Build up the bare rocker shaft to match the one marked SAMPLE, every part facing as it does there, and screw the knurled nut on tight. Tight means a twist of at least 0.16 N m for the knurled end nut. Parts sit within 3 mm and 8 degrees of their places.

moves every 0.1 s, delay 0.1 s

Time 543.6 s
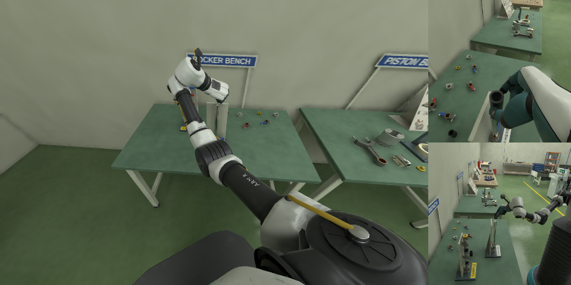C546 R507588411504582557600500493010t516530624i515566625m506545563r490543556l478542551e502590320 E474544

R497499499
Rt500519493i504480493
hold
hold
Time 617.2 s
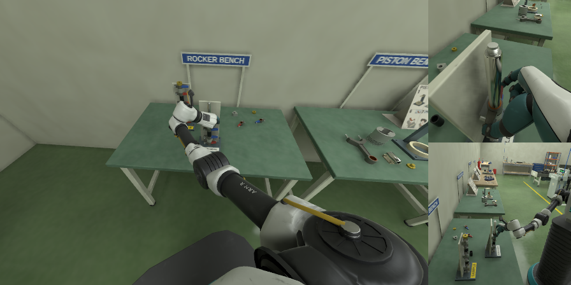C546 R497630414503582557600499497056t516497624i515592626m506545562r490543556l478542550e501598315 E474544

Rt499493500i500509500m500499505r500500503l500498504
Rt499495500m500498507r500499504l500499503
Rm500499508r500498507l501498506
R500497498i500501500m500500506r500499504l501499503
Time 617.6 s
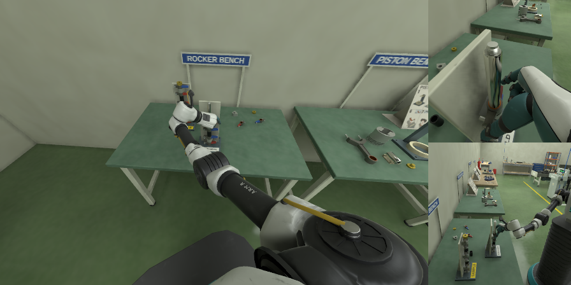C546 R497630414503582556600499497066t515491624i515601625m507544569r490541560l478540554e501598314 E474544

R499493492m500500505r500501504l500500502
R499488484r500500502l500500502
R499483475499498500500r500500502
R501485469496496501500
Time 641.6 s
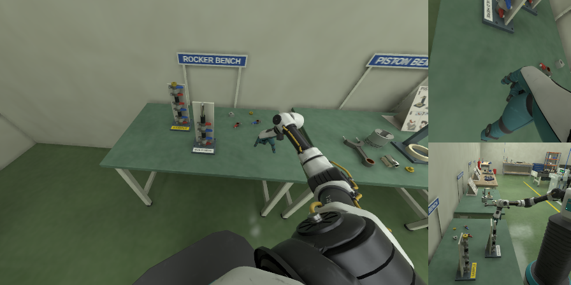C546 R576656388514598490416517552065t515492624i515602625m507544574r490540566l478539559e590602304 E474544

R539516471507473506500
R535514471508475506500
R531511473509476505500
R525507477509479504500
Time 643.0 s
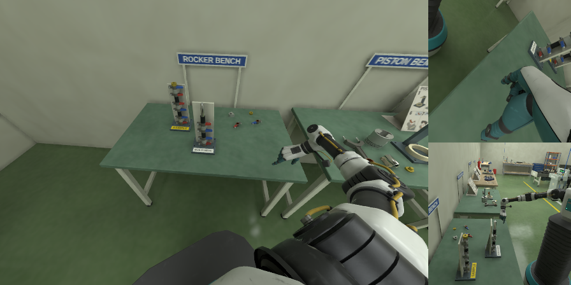C546 R599665372498598518400500493065t515492624i515602625m507544574r490540566l478539559e605589296 E474544

hold
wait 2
B500499501
B499496505
B499491510
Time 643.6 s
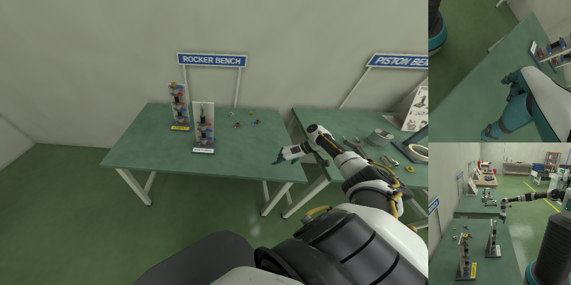C546 R599665372498598518400500493065t515492624i515602625m507544574r490540566l478539559e605589296 E474544

B499486515
B498482520
B498478525
B498473530
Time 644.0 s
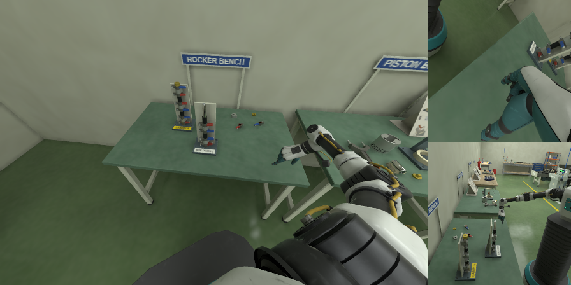C546 R600665372498598518400500493065t515492624i515602625m507544574r490540566l478539559e605590298 E474544

B497469535
R499498499 B497466538
B497463542
B497460545
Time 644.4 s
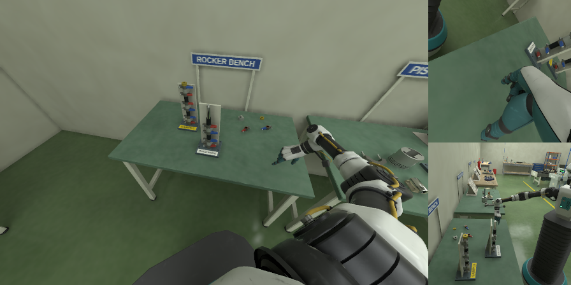C546 R599665372498598518400500493065t515492624i515602625m507544574r490540566l478539559e606589299 E474544

B497457548
B497455550
B497454551
B497453552
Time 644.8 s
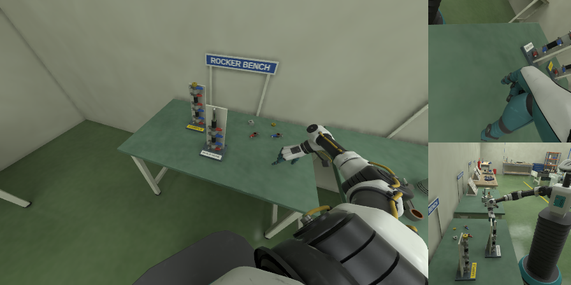C546 R599665372498598518400499493065t515492624i515602625m507544574r490540566l478539559e606589299 E474544

B497452553
B497452554
B497453554
B497454552
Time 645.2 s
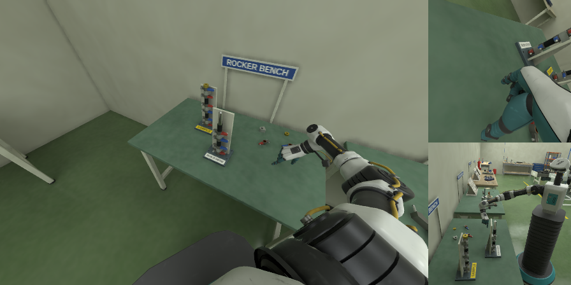C546 R599665372498598518400500493065t515492624i515602625m507544574r490540566l478539559e605589296 E474544

B497454551
B497457548
B497458547
B497462543
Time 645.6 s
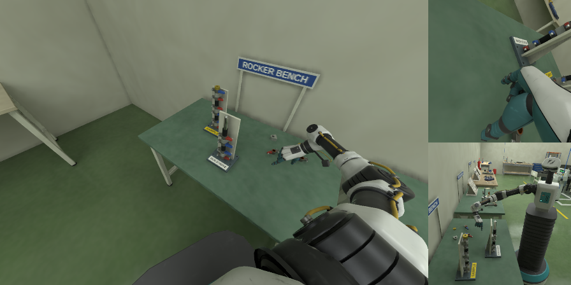C546 R599665372498598518400499493065t515492624i515602625m507544574r490540566l478539559e605589299 E474544

B497465540
B497468536
B498472531
B498476527
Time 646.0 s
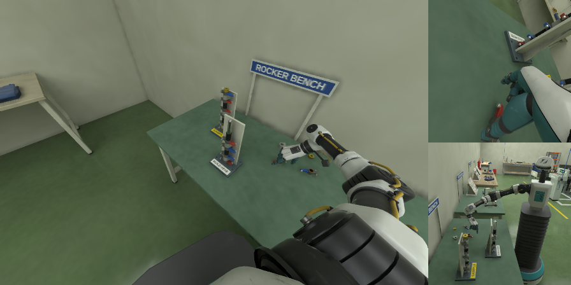C546 R599665372498598517400500493065t515492624i515602625m507544574r490540566l478539559e605589297 E474544

B498481522
B498485517
B499490511
B500494506
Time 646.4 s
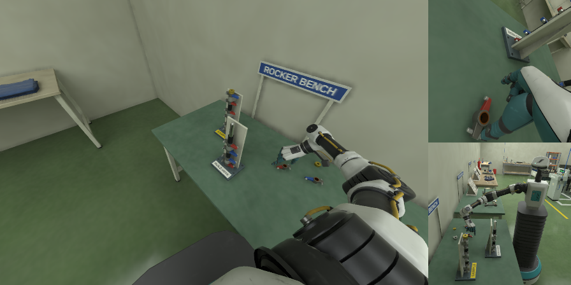C546 R599665371498598517400500493065t515492624i515602625m507544574r490540566l478539559e605589296 E474544

hold
hold
hold
R506497496
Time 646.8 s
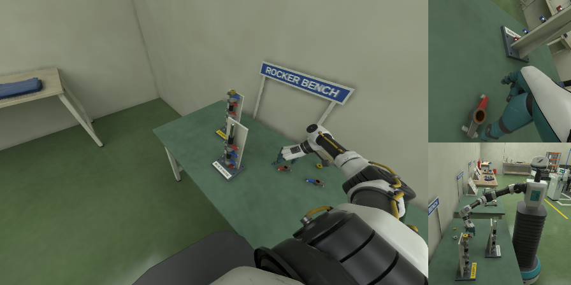C546 R599665371498598518400500493065t515492624i515602625m507544574r490540566l478539559e605589296 E474544

R514496494
R515498494500501500500
R510501495
hold
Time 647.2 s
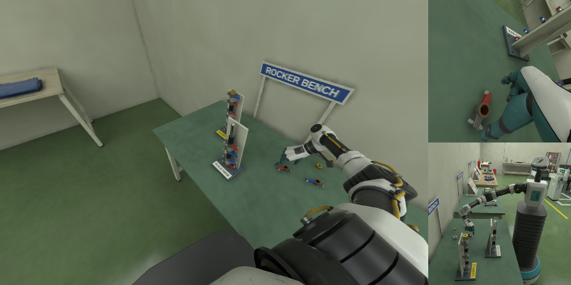C546 R604665370498598518400500494065t515492624i515602625m507544574r490540566l478539559e605588296 E474544

R500499498
R499498499500500499500
R499498498
hold
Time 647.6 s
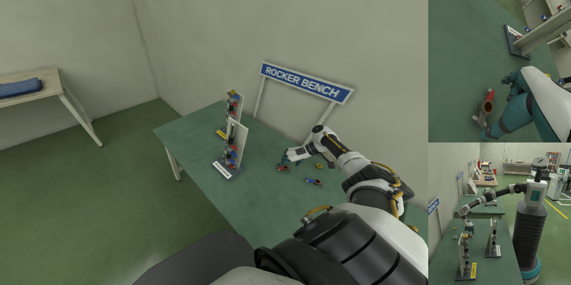C546 R605666370499598517400500494065t515492624i515602625m507544574r490540566l478539559e605589297 E474544

hold
R498503500
R498510501
R497515501500501500500
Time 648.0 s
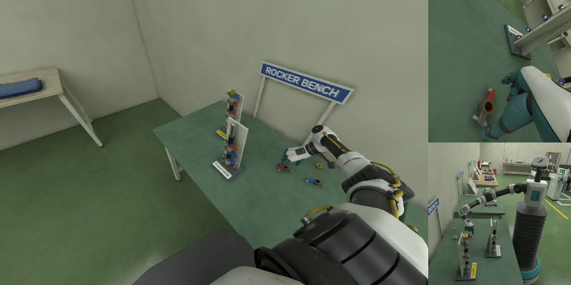C546 R605667370499598517400500494065t515492624i515602625m507544574r490540566l478539559e603591298 E474544

R498516501
R498514500
R498511499
R498505498
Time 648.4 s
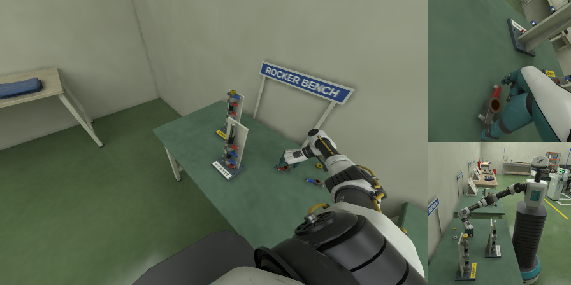C546 R604674371499598517400500495065t515492624i515602625m507544574r490540566l478539559e598596301 E474544

hold
hold
hold
hold
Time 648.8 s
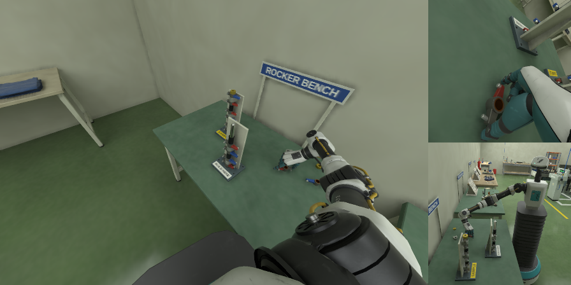C546 R604675371499598517400500495065t515492624i515602625m507544574r490540566l478539559e596597302 E474544

hold
R498496498
hold
hold
hold
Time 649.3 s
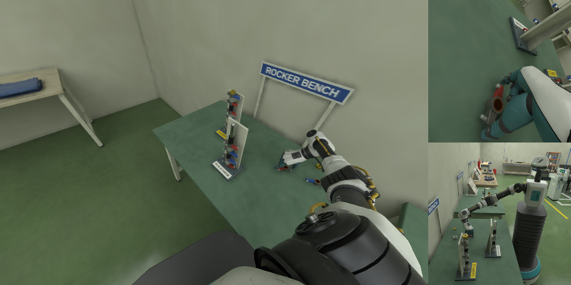C546 R604675371499598517400500495065t515492624i515602625m507544574r490540566l478539559e596596302 E474544

R499499498
R500499497t500506500i500496500
hold
Rt500505500i500495500
Rt500505500i500495500
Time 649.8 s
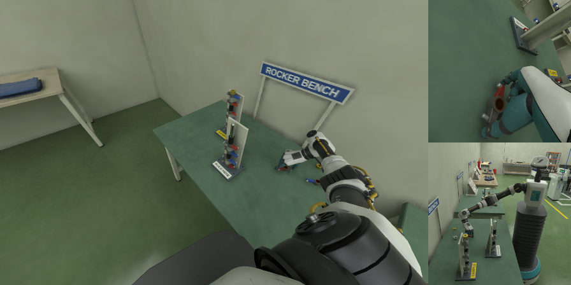C546 R605676371499598517400500495057t515498624i515597625m507544574r490540566l478539559e596597302 E474544

Rt500505500i500494500
Rt500505500i500495500
hold
Rt500511501i500489501m500500498r500500498l501500499
Rt501518501i501482501m500500497r500500497l501500497
Rt501520500i501480501m500500497
Rt501521499i501479500m500500497r500500497
Rm500500497r500500497l500500498
